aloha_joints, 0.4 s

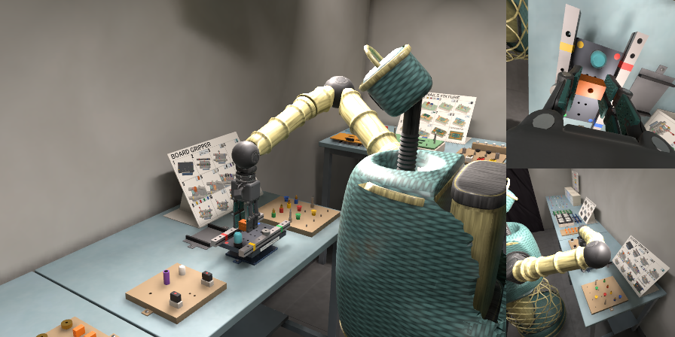R joints 122 35 65 126 -71 -71 -6, 554 -44 104, 0 0 -100, 100 -4 0, 39. Torso joints 574. Base. Camera -264 1153 783, 52 -79 -32, -83 -55 0
[2.135, 0.610, 1.138, 2.192, -1.235, -1.245, -0.109, 0.35, 0.574, 0.000, 0.000, 0.000]

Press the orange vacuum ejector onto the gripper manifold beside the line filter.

[2.112, 0.608, 1.113, 2.203, -1.276, -1.222, -0.094, 0.00, 0.574, 0.000, 0.000, -0.001]
